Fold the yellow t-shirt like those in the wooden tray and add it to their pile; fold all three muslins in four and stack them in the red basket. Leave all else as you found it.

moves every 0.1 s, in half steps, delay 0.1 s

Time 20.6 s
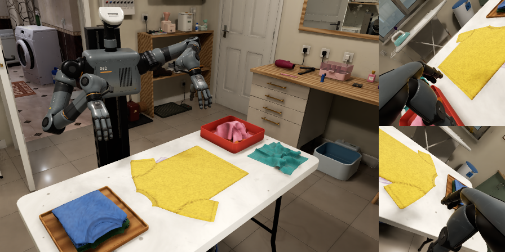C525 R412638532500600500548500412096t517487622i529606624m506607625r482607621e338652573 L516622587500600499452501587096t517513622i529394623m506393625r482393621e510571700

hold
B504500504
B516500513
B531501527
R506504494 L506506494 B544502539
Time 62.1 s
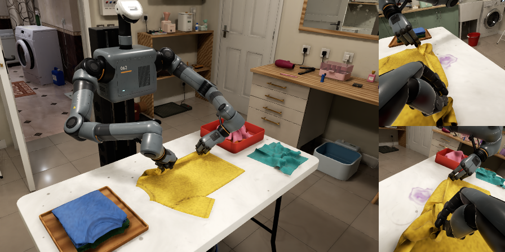C525 R478664498478595523573500569000t509551618i523542618m506546564r486543556e395624510 L521669550468588534573500568000t517458621i524444623m506443623r486457556e531620632

R522516478506500506500 L506502496
R522516478506500506500 L506502496
R520516482504502506500 L508504496
R518516484504502506500 L508504496
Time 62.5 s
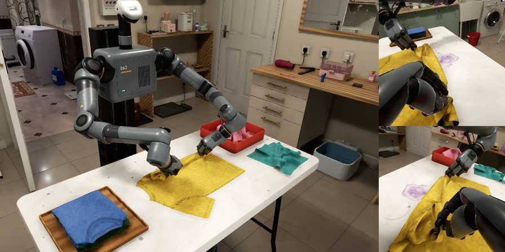C525 R483667494474592528573500569000t509551618i523541618m506546564r486543556e406620509 L523670549468588534573500568000t517458621i524444623m506443623r486457556e531620630

R516514486504500504500 L504502498
R508508492i499485490 L502502498
R502504498
hold
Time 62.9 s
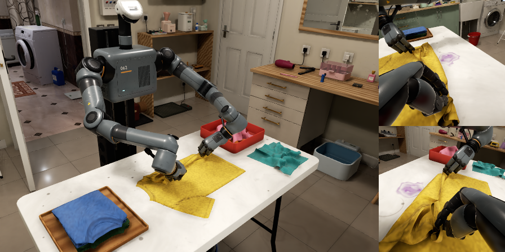C525 R486670491471591531573500568000t509551618i523541618m506546564r486543556e414617510 L524671548468588534573500568000t517458621i524444623m506443623r486457556e531619629

Rt512522488
hold
hold
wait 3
R508500494 L502500500502500500500
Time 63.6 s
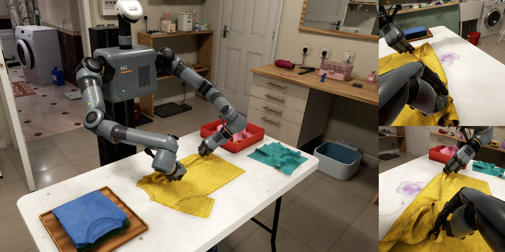C525 R486670491471591530573500568000t509551618i523541618m506546564r486543556e414617510 L524671548468588534573500568000t517458621i524444623m506443623r486457556e531619629

R516500486498500498500 L504500498502500502500
R518500484496500496500 L504500498502500502500
R516500484494500496500 L506500498502500502500
R516500486494500496500 L504500498504500502500
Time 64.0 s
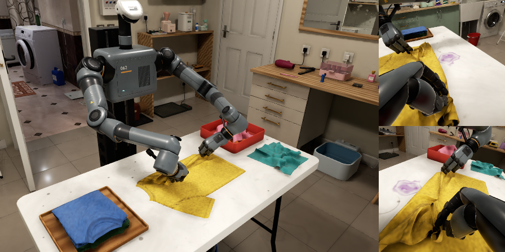C525 R488670489473592529573500568000t509551618i523541618m506546564r486543556e418615510 L525671548467588535573500568000t517458621i524444623m506443623r486457556e531619628

R514500488496500496500 L504500498504500502500
R512500490496500496500 L504502498502500502500
R510500490494500496500 L504502500502500502500
R508500494494500496500 L502500500502500502500
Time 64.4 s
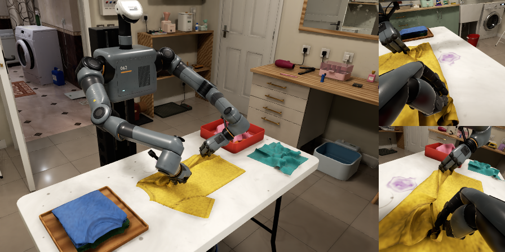C525 R491671486475593526573500568000t509551618i523541618m506546564r486543556e422613511 L526671547465586537573500568000t517458621i524444623m506443623r486457556e531619626

R504500496496500496500t511521488 L504500500502500502500
Rt510514494i499492495m500498502r500499502 L504500500502500502500
Rt507498501i500506503m500499503r500499505 L504500500
R500500500t504485505i501517507m500499506r500497507 Lt500496499i500503499m500503499r500501502
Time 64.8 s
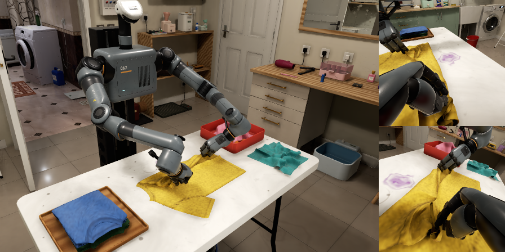C525 R493671485478595524573500568000t509551618i523541618m506546564r486543557e421613511 L526671547464585538573500568000t517458621i524444623m506443623r486457556e530618624

Rt505483505i502518507m500498510r500498507 L502500500t500504501i500498500m500498500r500501505
R500500500t506477505i502524507r500499505 L502500500t499510502i501494501m500494501r500504507
Rt511484504i501516504m500500505r500500503 L502500502t499510502m500495501r500502507
R502500500t505491501i501508500 L502500502t499511502i501493501m500493501r500500506
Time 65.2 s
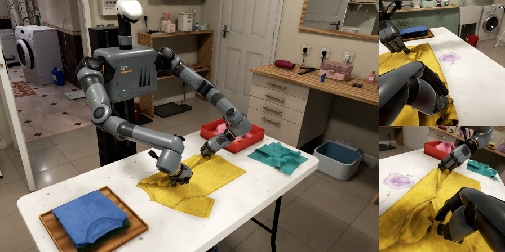C525 R493671485478595524573500568000t513535623i525559625m506543573r487540565e421613511 L527671547464585539573500568003t517461622i525442624m506441624r487459561e530618624

Rt502499500i500500499m500500501 L504500500t500505501i500497501m500496501r500499504
R500500500t499498500i500500499 Lt500506500i500495500m500492500
Rt499500500 L502500498t500502500i500499500m500496500
R500500498t499496500i500504500 L502500500t500506500i501495500m500491500
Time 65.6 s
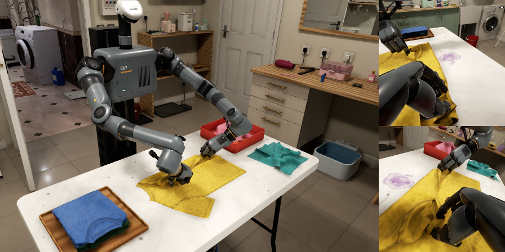C525 R493671485478595524573500569011t518528624i525565625m506544575r487540566e422612511 L528671547464585539573500568019t517471624i525435625m506435625r487460567e530618623

Rt499498500i500502500 L504500500t500503500i500498500m500495500
R502500500t500495500i501505500 L504500500t500506500i501494500m500491500
Rt500498500i500501500 L504498498t500503500i500498500m500496500
Rt500494500i500505500 L504498498t500506500i501494500m500493500
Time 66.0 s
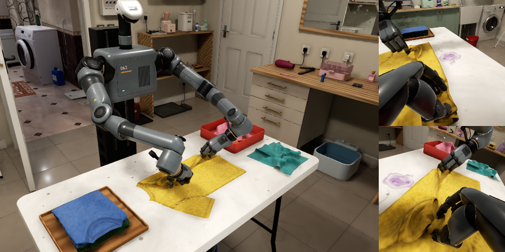C525 R493671485478595524573500568016t517524624i525569625m506544575r487540566e423612511 L528671547464585539573500568030t516475624i526431625m506427624r487460567e530618623

R500498498t500499500i500501500 L504500496t500503500i500497500m500498500
R502498498t500494500i501506500 Lt500507500i501494500m500497500
Rt500499500i500501500 L504500498t500504500i500497500m500501500
Rt500494500i500506500 L506498498t500506500i501494500m500498500
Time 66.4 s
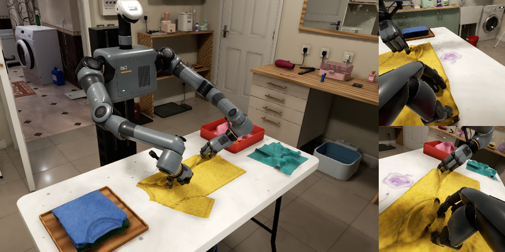C525 R493671485478595524573500568022t517520624i526573625m506544575r487540566e423611511 L529671547464585539573500568040t517480624i526426625m506422624r487460567e530617622

R500498498t500495500i500505500 L504498498
hold
Lt500502500i500499500
hold
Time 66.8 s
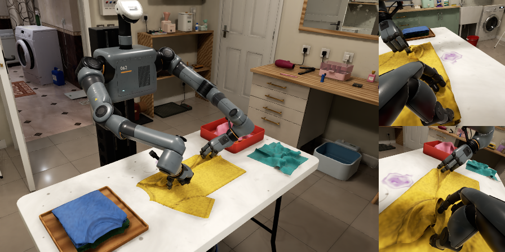C525 R493670484478595524573500568030t517515624i526579625m506544575r487540566e424611511 L530671546464585539573500568049t517485624i527420625m506421624r487460567e530617621

hold
hold
R500500500
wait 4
R502494498496500496500t500499500i500501500 L504494496t500501500i500499500m500499500
R502488498494500494500t500498500 L506488494t500502500i500498500m500498500
R500484496492500494500i500502500 L508482492
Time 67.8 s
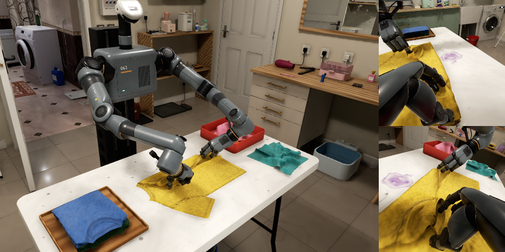C525 R494670484479595523573500569031t517514624i526579625m506544575r487540566e423612511 L530670546464585539573500568050t517486624i527420625m506420624r487460567e530616621

R502482494492500492500t500498500 L510480490t500502500i500498500m500498500
R506478492492500492500 L512478488
R506476492492502492500i500501500 L514478488498500498500
R506472490490504490500 L514470488490500492500
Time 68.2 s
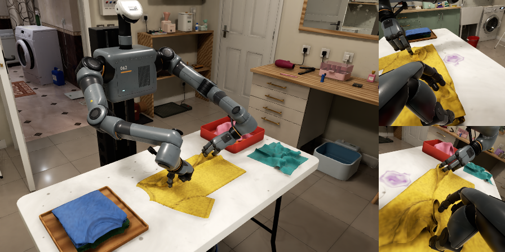C525 R495666483484597517573500569034t516512624i527581625m506544575r487540566e418613509 L532666544464585539573500568054t516488624i527418625m506418624r487460567e530614618

R508466486488508488500 L516464490482500484500
R510460484486512488500 L518458488478500478500
R512456482484512488500 L522454486476500478500
R514456476484512486500 L524454484476500480500
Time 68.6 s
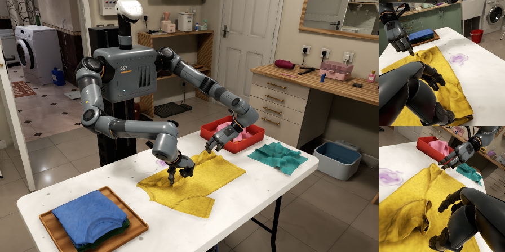C525 R497659479493599509577500564035t516512624i527581625m506544575r487540566e412614507 L536659541473592529573500568054t516488624i527418625m506418624r487460567e533612622

R516460474486512486500 L524460482476500480500e516484526
R518470476486512488500 L524470480478500478500
R520480476486512488500 L524478480478500480500i500501500
R522490476486512484500 L522488478478500482500
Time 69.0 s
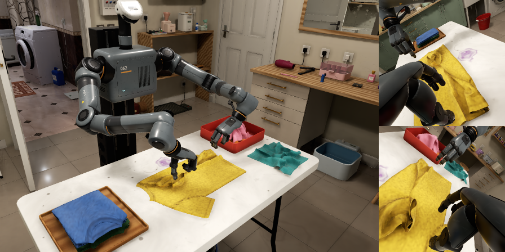C525 R501651474502600498582499557035t516512624i527581625m506544575r487540566e408614506 L542651537489599512573500568054t516488624i527418625m506418624r487460567e536609627

R522498476486512482500i500499500e484506500 L522498476480500484500m500501500
R522500476486512482500e486508502 L522502476484500484500
R524500474486514482500 L522500474484500484500t500499500m500500501
R526502476486514482500t501505499i500495499m500500499 L524500472482500484500i500501500m500501500
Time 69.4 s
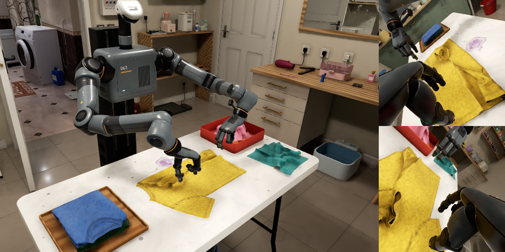C525 R506649468514598487587495550035t516511624i527581625m506544575r487540566e406615506 L548650531502600498573500568054t516489624i527418625m506418624r487460567e536609629

R528502474486514482500t500501500i500499500m500501500 L524500472482500484500i500501500m500500501
R528500474486514482500t501504500i500495500m500500499 L524500470482500484500t500495500i500502500m500502500r500500499
R530500472486514482500t500499500i500501500m500500501 L524500468482500484500t500499500i500501500r500500499
R532502473486512482500i500501500 L525502466482500484500t500495500i500502500m500503499
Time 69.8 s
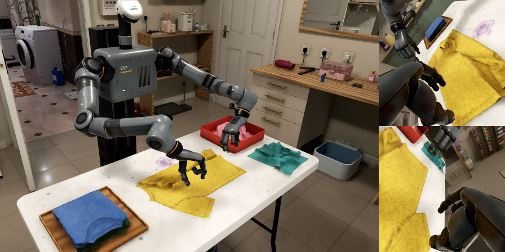C525 R512649462524594476590487541031t517514624i526578625m506544575r487540566e406618508 L554649525514598486573500568052t517487624i527419625m506419625r487460567e536610628

R530502474488512484500 L522502468484500484500t500501500i500501500m500501500r500500501
R518502484492508490500 L514500480490500490500i500500499r500500501
Li500499500m500499500
hold
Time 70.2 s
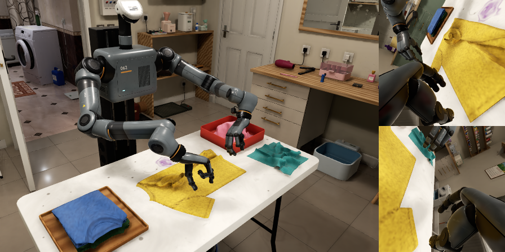C525 R518650457532589466592481535032t517513624i526579625m506544575r487540566e408620510 L558650518523594476573500568048t516485624i527421625m506421625r487460567e535611626

R500498500
hold
hold
R500492500e498492500 L500492500e502490502
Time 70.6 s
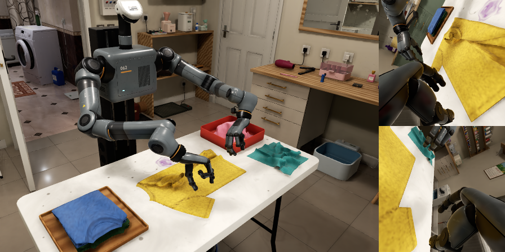C525 R519649457532588466592480535032t517513624i526579625m506544575r487540566e408620510 L558649518524594475573500568050t516486624i527420625m506420624r487460567e535611626

R498474500e498476500 L500476500e502474502
R498458502e498462500 L500458500e500462502
R498448502e498456498 L500446502e500456500
R500452500e500456498 L498450502e500458502
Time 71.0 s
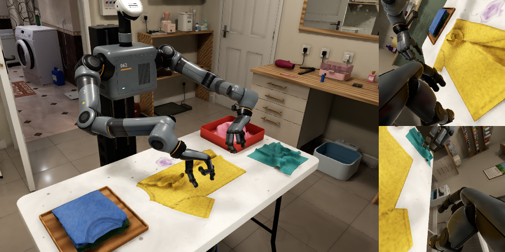C525 R518644457532588466592480535032t517513624i526579625m506544575r487540566e408616509 L559645518524594475573500568050t516486624i527420625m506420624r487460567e535606626

R502456500e500458500 L500458500e500460502
R500460500e500462500 L500462500e500460500
R500462500e500462502 L500462500e500460500
R500466500e500462502 L500464500e498462500
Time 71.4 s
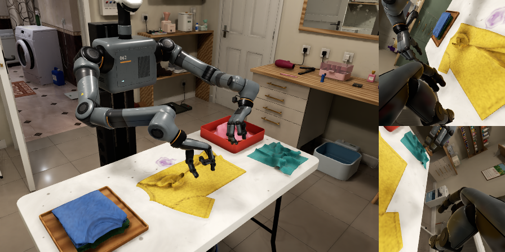C525 R518635457532588466592481535032t517513624i526579625m506544575r487540566e408607509 L559635518523594475573500568050t516486624i527420625m506420624r487460567e535597626

R500476500e500466504 L500476500e498468500
hold
L500500500
R500502500
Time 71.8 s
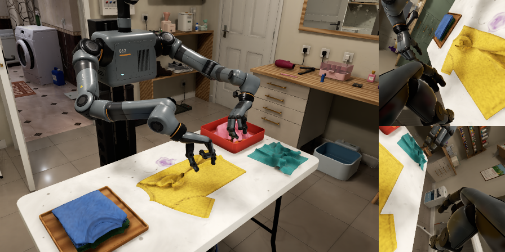C525 R518629457532588466592480535032t517513624i526579625m506544575r487540566e408600510 L558629518524594475573500568050t516486624i527420625m506420624r487460567e535590626

hold
hold
Ri500501500
Rt500495501i501506501m500500508
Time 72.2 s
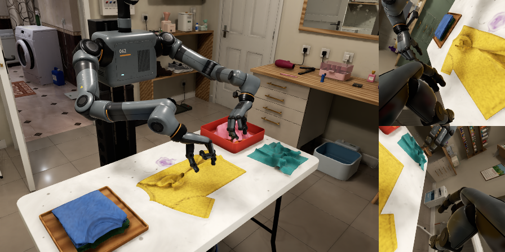C525 R519630457532588466592480535032t517513624i526579625m506544575r487540566e408600510 L559630518523594475573500568050t516486624i527420625m506420624r487460567e535591626

Rt500487501i501516501m500509527
Rt500479499i502519500m500535544
Rt500479497i502517498m500557539
Ri501511497m500547522
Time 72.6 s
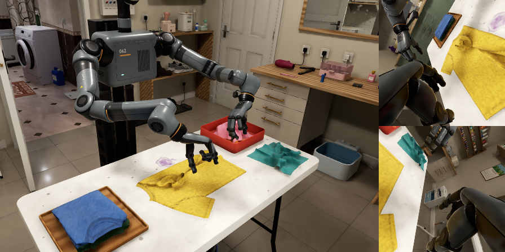C525 R519630457532588466592481535056t517501624i528594626m506552603r487540566e408600510 L559630518523594475573500568050t516486624i527420625m506420624r487460567e535591626

Ri501507498m500530504
Rm500514500
Rt500499500i500502500
Rm500504500
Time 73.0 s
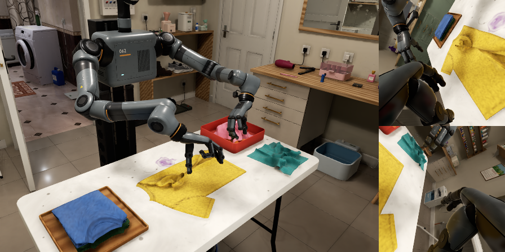C525 R518630457532588466592480535096t517487622i529606623m506603625r487540566e408600510 L559630518523594475573500568050t516486624i527420625m506420624r487460567e535591626

hold
hold
hold
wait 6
R492506508504510500500t500502501i500498501m500498500 L492510510496488504500t500499500i500501500m500501500
